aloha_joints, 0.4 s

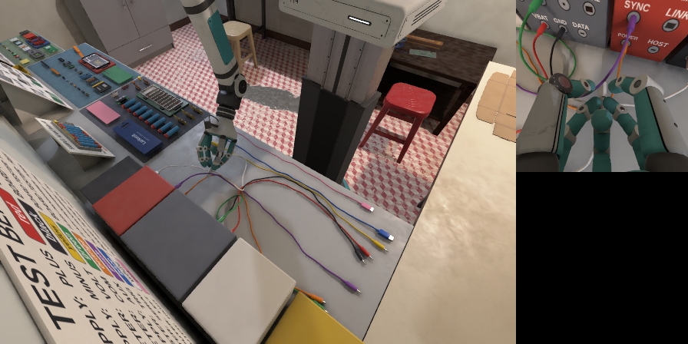R joints 28 75 118 -44 -57 132, 498 -62 72, 69 30 -66, -25 -75 -61, 23, tips 0 -29 147, 27 -9 146, 6 7 147, 12 -17 93, -8 -3 147. Torso joints 940. Base. Camera 717 393 669, -40 -44 -80, -72 70 -3
[0.483, 1.306, 2.061, -0.772, -1.003, 2.306, 0.15, 0.000, -0.029, 0.147, 0.027, -0.009, 0.146, 0.006, 0.007, 0.147, 0.012, -0.017, 0.093, -0.008, -0.003, 0.147, 0.940, 0.000, 0.000, 0.000]

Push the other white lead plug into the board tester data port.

[0.507, 1.308, 2.068, -0.909, -0.979, 2.276, 0.14, 0.000, -0.029, 0.147, 0.027, -0.009, 0.146, 0.004, 0.005, 0.145, 0.012, -0.017, 0.093, -0.006, -0.002, 0.145, 0.940, 0.000, 0.000, 0.000]
